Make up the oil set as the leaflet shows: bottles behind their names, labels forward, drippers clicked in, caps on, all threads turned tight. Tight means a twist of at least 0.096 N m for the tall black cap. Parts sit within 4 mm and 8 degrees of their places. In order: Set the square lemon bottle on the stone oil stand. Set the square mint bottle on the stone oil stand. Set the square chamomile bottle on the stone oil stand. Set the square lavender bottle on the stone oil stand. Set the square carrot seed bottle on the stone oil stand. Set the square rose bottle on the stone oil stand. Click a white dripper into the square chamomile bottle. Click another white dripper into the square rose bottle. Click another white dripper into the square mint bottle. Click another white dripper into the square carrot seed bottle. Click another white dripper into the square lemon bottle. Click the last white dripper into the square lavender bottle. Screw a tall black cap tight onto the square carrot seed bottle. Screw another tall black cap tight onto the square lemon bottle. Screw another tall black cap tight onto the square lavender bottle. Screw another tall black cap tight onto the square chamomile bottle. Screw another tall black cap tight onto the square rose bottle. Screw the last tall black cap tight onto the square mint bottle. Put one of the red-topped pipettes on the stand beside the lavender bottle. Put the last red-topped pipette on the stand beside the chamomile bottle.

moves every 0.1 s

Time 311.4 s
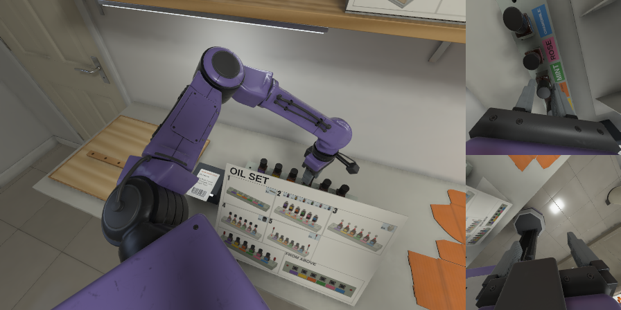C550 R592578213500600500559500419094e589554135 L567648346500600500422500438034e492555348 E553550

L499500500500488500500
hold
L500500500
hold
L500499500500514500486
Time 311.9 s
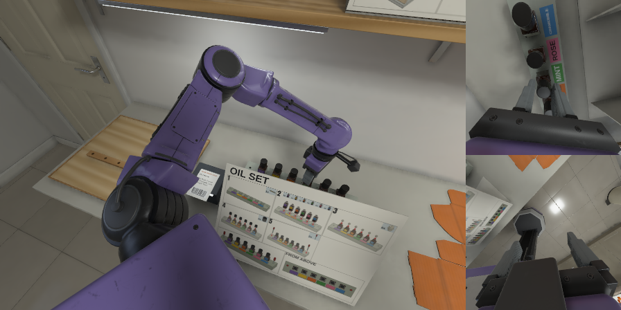C550 R592578213500600500559500419094e589554135 L567648346500600500425500434034e492554348 E553550

L500500500500537500500e496511505
L500500500500560500500
L500501500500573500500e492519508
L500500500500579500500
L499500500500580500500e492518507
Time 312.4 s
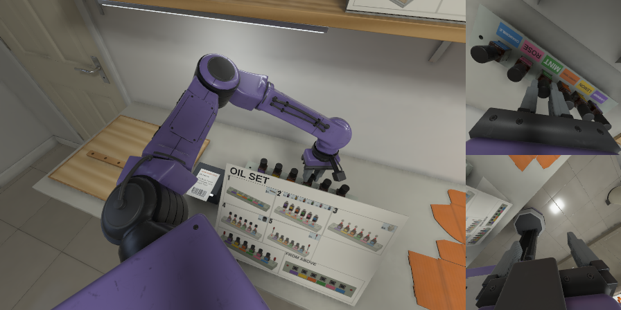C550 R592578213500600500559500419094e589554135 L567648346501600500401501512024e490559350 E553550

L499500500500580501500e493518506
L499500500500580501500
L499501500500580501500e494519505
L499501500500581500500
L499501500500581500500
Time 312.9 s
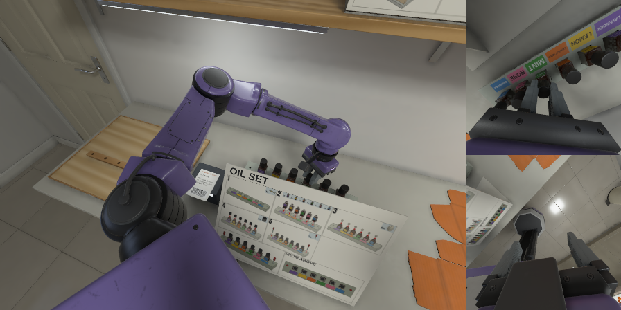C550 R592578213500600500559500419094e589554135 L567648346500600500467500594024e487566352 E553550

L500500501501581500500e495516503
L500500501501580500500
L500500501501580500500
L500500501501580500500e496515502
L500500501501581500500
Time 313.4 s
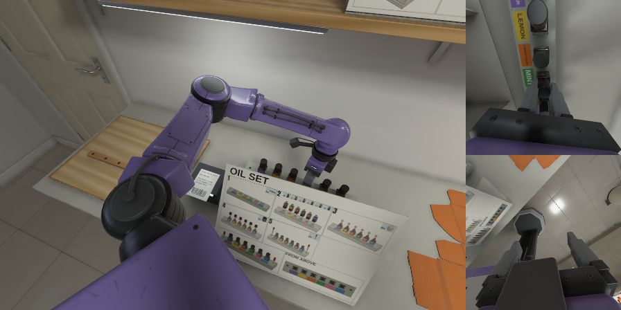C550 R592578213500600500559500419094e589554135 L567648346500600500570500571024e486572353 E553550

L500500500501581500500
L500500501500581500500e497513500
L500500500500580500500
L500501500500580500500e498514500
L500500500500580499500
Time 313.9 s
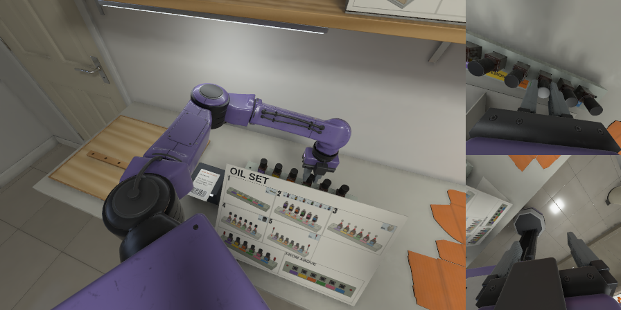C550 R592579213500600500559500419094e589555135 L567649346499600500595501468024e485577354 E553550

L500500501500581499500e497514500
L500500501500581499500
L500501500500581499500
L500501500500580500500e497511500
L500500500501580500500
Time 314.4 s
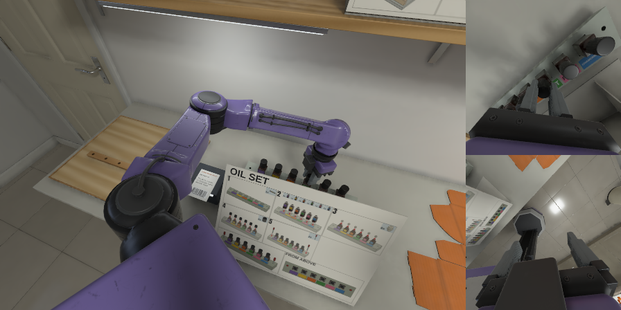C550 R592578213500600500559500419094e589554135 L567649346500600500513500401024e484581354 E553550

L500500500500568500500e499513499
L500500500500544500500
L500500500500522500500
hold
hold
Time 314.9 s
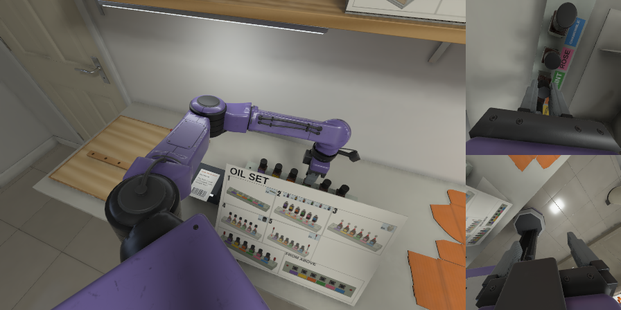C550 R592578213500600500559500419094e589554135 L567649346500600500465500406024e484584354 E553550

hold
L500501500500501500512
hold
hold
L500500500
L500498500
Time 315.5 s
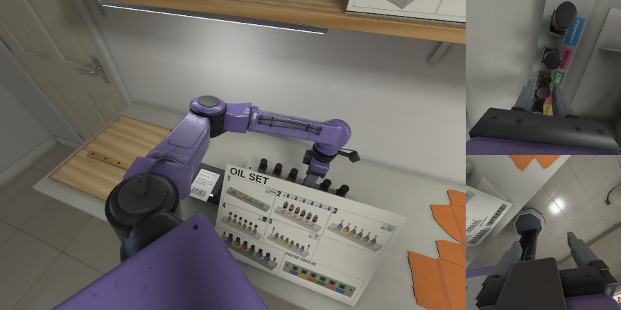C550 R592578213500600500559500419094e589554135 L567649346500600500464500407036e484585353 E553550

L500489500
L497479501500499500500
L485475507500492500500
L470476514500483500500
L450482524500470500500
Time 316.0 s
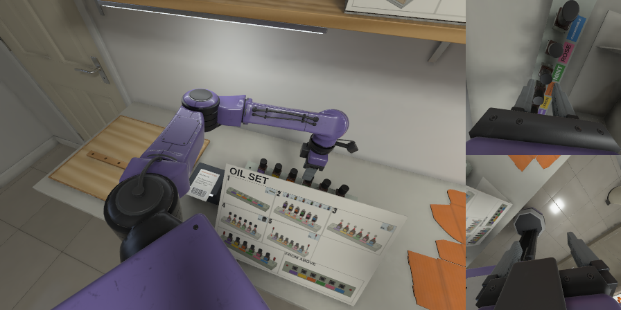C550 R592579213500600500559500419094e589554136 L561641349500600500474501404036e479581355 E553550

L435488531500459500494e436489505
L425493535499448500500e427492500
L421496537499442500500e424493494
L420498537499438501500e426495487
L420500537499437501500
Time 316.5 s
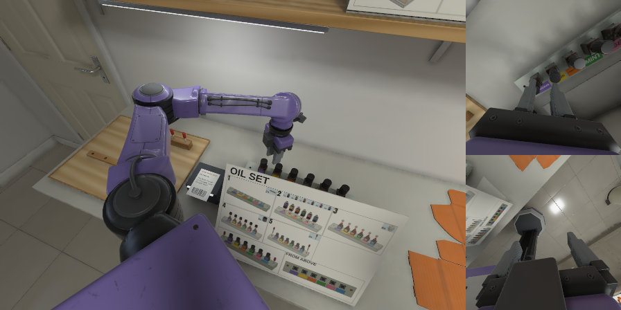C550 R592578213500600500559500419094e589554135 L533638363501600500545500411030e452577355 E553550

L419500538500439501500
L418501538500443501500
L418500539500454501500
L417501539500465501500
L417500539500479501500
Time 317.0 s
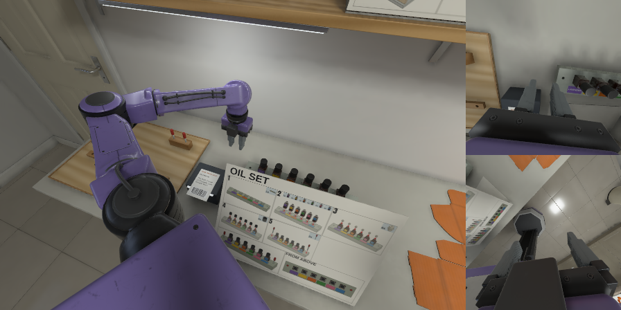C550 R592578213500600500559500419094e589554135 L501639379501600500591500458030e427576344 E553550

L416500539
L416500539
L416501539
L417501539
L420503538500500500500e484499483
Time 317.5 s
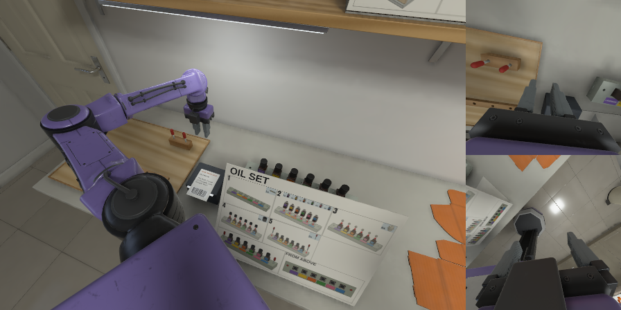C550 R592578213500600500559500419094e589554135 L467639395500600500593500463030e413577333 E553550

L429509533
L442518527
L462531518
L480541510
L493540504
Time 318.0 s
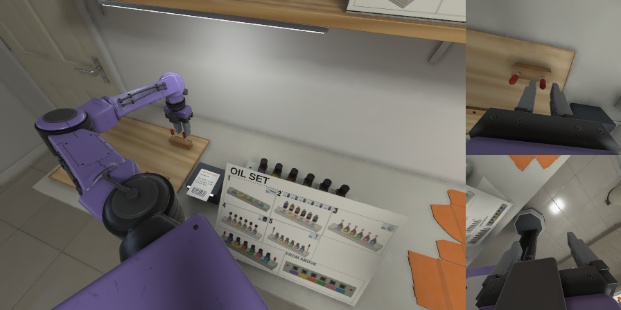C550 R592578213500600500559500419094e589554135 L449649404500600499593499463030e411577330 E553550

L499533501
L501520500
hold
hold
hold
hold
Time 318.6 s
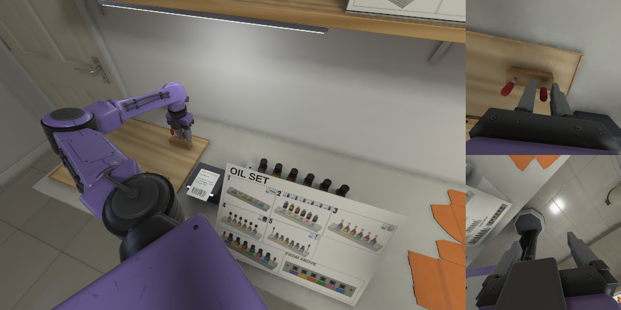C550 R592578213500600500559500419094e589554135 L449655404500600500593500463030e412577332 E553550

L500500500500500500477
hold
hold
hold
L500494500
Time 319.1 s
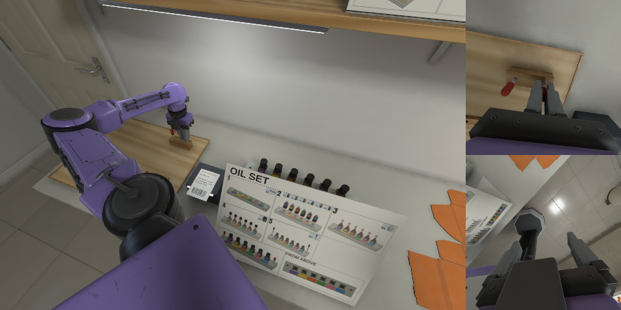C550 R592578213500600500559500419094e589554135 L449655404500600500593500463012e412577332 E553550

L500484500
L501471499500499500500
L504460497500498500500
L516458491500493500500
L533463483500487500500
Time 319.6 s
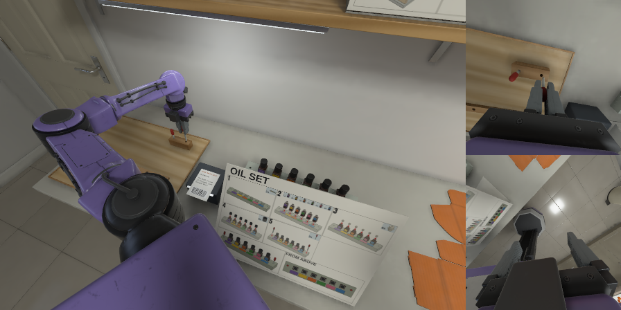C550 R592578213500600500559500419094e589554135 L451643402500600501594500467012e410577330 E553550

L552475474500479500500
L567486467499472500500
L576494462499467500500
L579498460499464500500
L580500459499462500500
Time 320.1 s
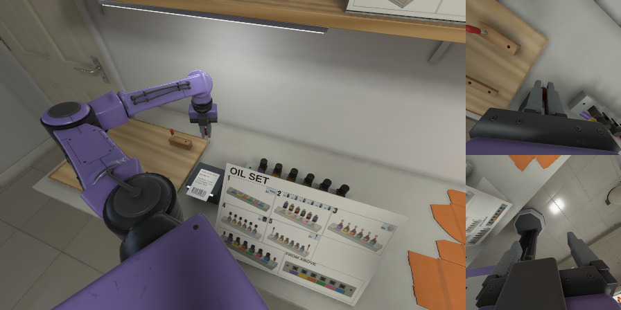C550 R592578213500600500559500419094e589554135 L478638389500600501600500507012e413575333 E553550

L580500459500461500500
L579502459500462499500
L578504460500464499500
L571507463500469499500
L560511468499476499500
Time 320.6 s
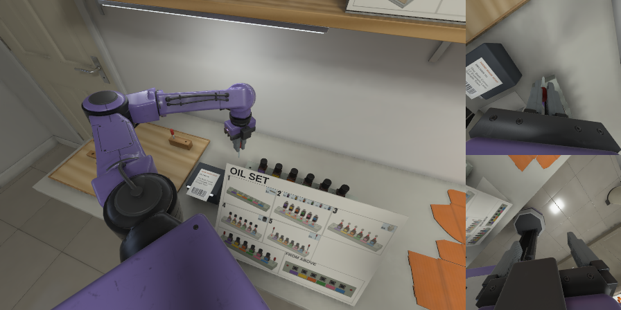C550 R592578213500600500559500419094e589554135 L508639373500600501585500553012e428576345 E553550

L543515477500484500500
L525518487500491500500
L512516494
L504511498
hold
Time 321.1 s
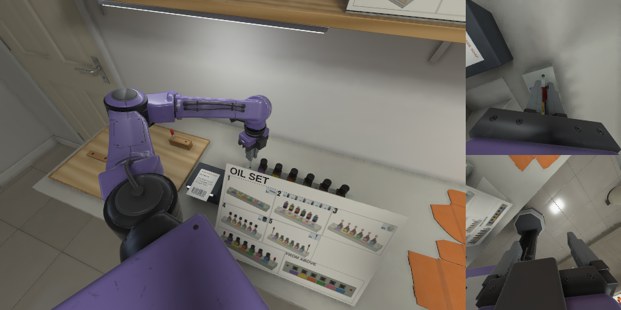C550 R592578213500600500559500419094e589554135 L517645368499600500578500562012e437577350 E553550

hold
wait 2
L500501500
L499502499
L499505499
L500506499
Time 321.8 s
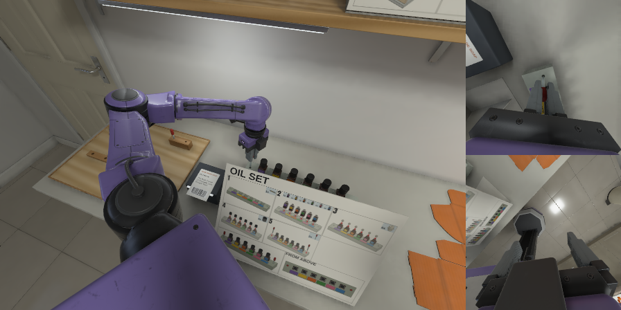C550 R592578213500600500559500419094e589554135 L517646368500600500578500562012e437577350 E553550

L500507500
L500507500
L500508500500500499500
L500508500
L500508500
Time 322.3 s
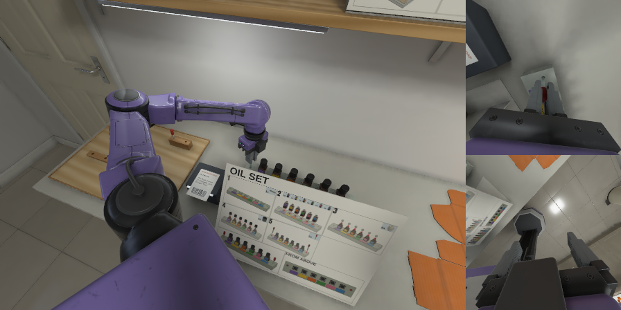C550 R592578213500600500559500419094e589554135 L517649368500600500578500562012e437578350 E553550

L500507500
L500507500
L500507500
L500508500
L500508500
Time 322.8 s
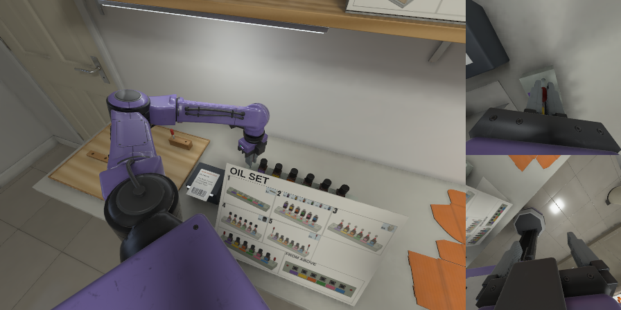C550 R592578213500600500559500419094e589554135 L517652368500600500578500562012e437578350 E553550

L500507500
L500505500
hold
hold
hold
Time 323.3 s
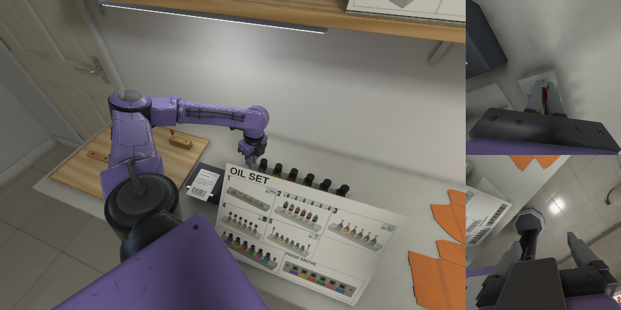C550 R592578213500600500559500419094e589554135 L517654368500600500578499562012e438578350 E553550

L500500500500500500513
hold
hold
hold
L500499500
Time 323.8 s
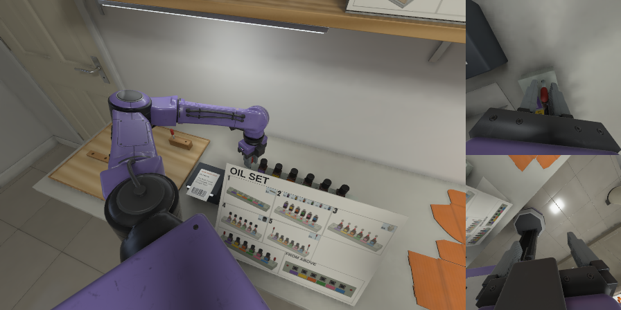C550 R592578213500600500559500419094e589554135 L517654368500600500578499562025e438578350 E553550

L500491500
L499479500
L497462501
L492448503
L477444511
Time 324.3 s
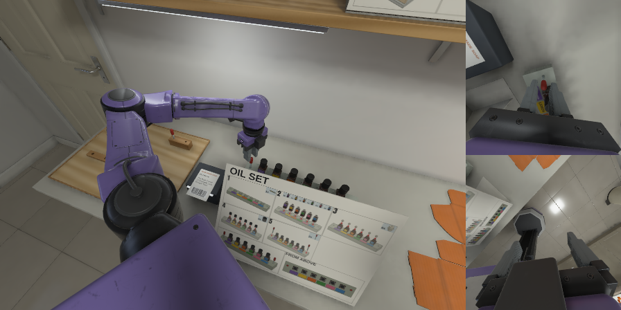C550 R592578213500600500559500419094e589554135 L516642369501600501578499562025e435577349 E553550

L458449520500500501505
L440462529
Re500500500 L428476535e457496470
L421488538499500500500
L418495539
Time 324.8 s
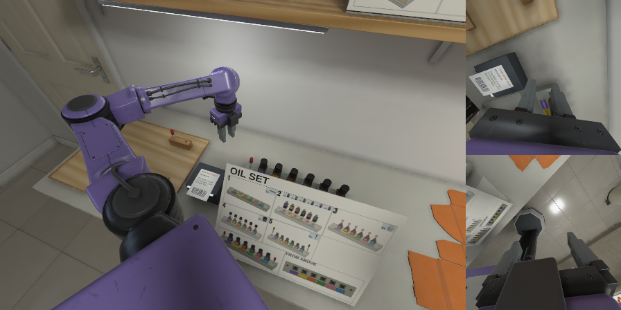C550 R592578213500600500559500419094e589554135 L492630381501600500578499562030e420575340 E553550

L418499539
L419503539
L419506539
L419509539
L419513538
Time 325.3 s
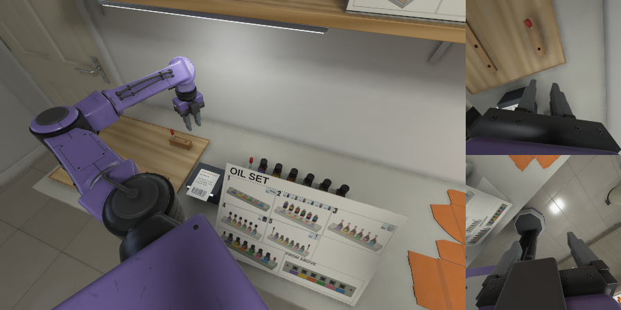C550 R592578213500600500559500419094e589554135 L459631397501600500578500562030e410575330 E553550

L421519537
L431528533
L444536527
L463545518
L480549510
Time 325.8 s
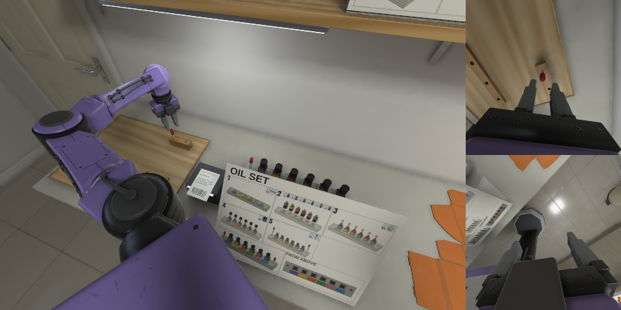C550 R592578213500600500559500419094e589554135 L436644408501600499578500562030e410577329 E553550

L493544504
L499534501
L501520500
L500510500
hold
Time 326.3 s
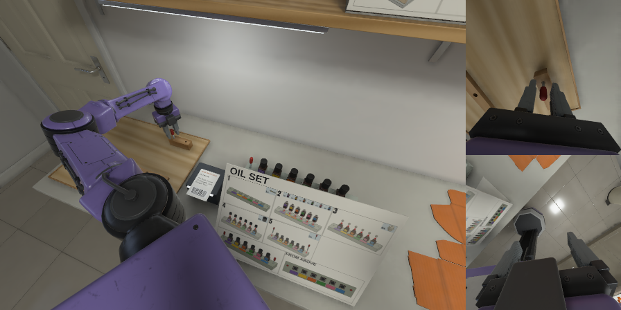C550 R592578213500600500559500419094e589554135 L435655409500600500578500562030e412578331 E553550

hold
hold
L501500500500500500477
hold
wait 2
L500498500
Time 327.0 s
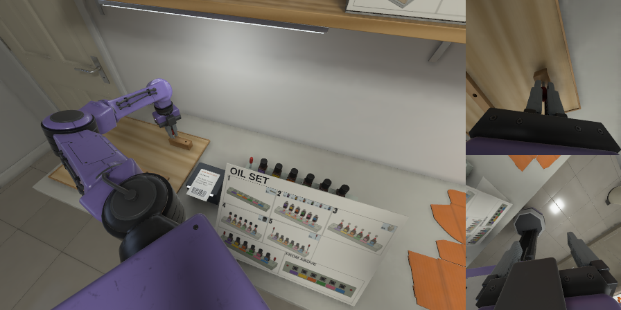C550 R592578213500600500559500419094e589554135 L435655409500600500578500562012e412579331 E553550

L500490500
L500477500
L503458498500497500500
L508442496500494500500
L524436489500486500500
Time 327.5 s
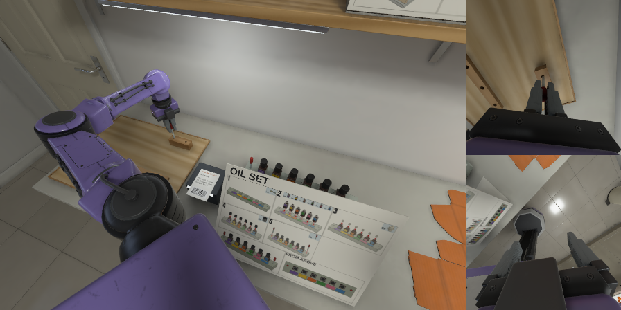C550 R592578213500600500559500419094e589554135 L436645409501600500577499564012e410578329 E553550

L541439481500479501500
L559452472499472501500
L572467466499467500500
L580481463499463500500
L583491461499461500500
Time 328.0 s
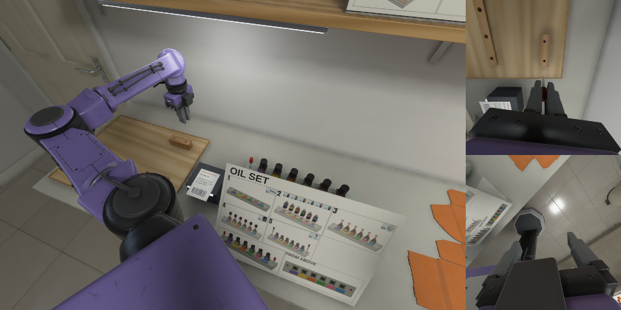C550 R592578213500600500559500419094e589554135 L458626399500600501548499588012e410574329 E553550

L584497460499458499500
L584500460499456499500
L585500460499454499500
L585501460499454499500
L584501460499453499500
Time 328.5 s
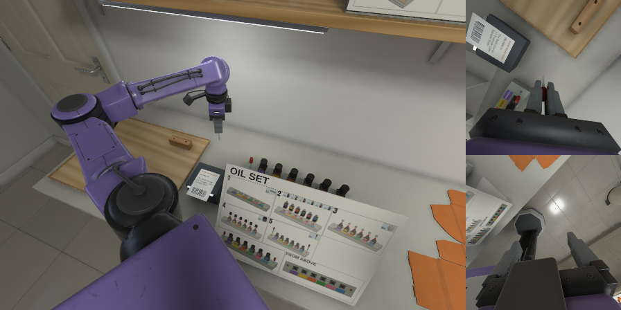C550 R592578213500600500559500419094e589554135 L491625383499600501490499599012e420573339 E553550

L584500461500452499500
L583500461500451499500
L583500461500450499500
L583500461500450499500e569509527
L583500461500450499500e574507523
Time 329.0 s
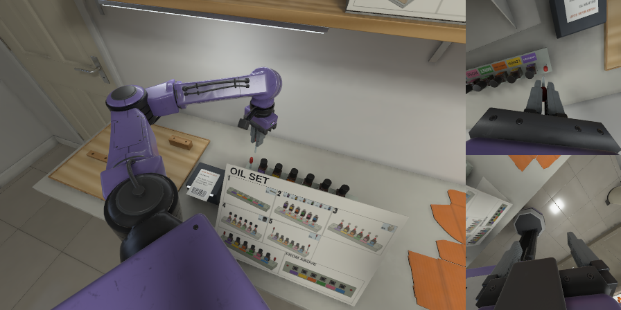C550 R592578213500600500559500419094e589554135 L524626367499600500430499571012e442576352 E553550

L584500461500451499500e578505517
L583500461500452499500e580502510
L583500461500453499500
L583500461500454499500
L584500461501455499500e583492489
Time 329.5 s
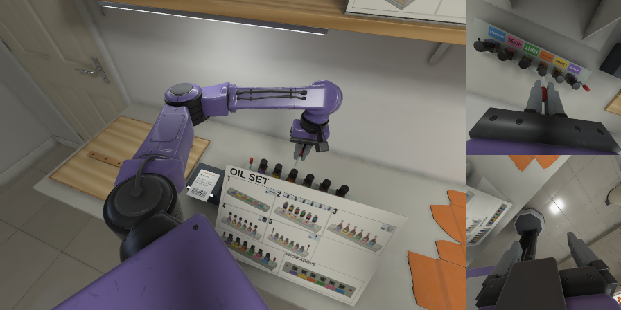C550 R592579213500600500559500419094e589555135 L557626351499600500401499513012e474577356 E553550

L584499461501457499500e584491479
L584500461501459499500e582493471
L583502462501461499500e579491462
L577512464501464499500e575498456
L568525469501468498500e564506455
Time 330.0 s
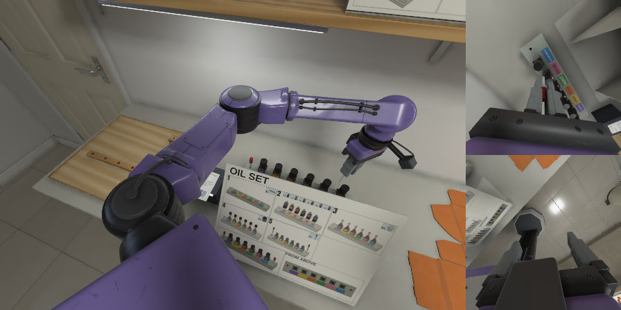C550 R592578213500600500559500419094e589554135 L590627336498600500409498458012e507573344 E553550

L550540477501474498500e546515462
L532549486501480498500e530523472
L516546494
L507536499
L502523501500498499500
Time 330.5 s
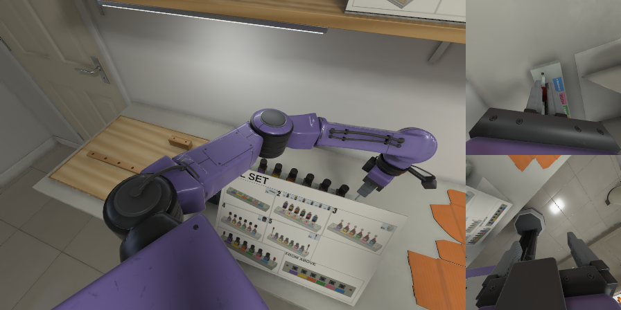C550 R592578213500600500559500419094e589554135 L603643329499600500423500436012e520580332 E553550

hold
hold
hold
hold
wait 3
L499501501
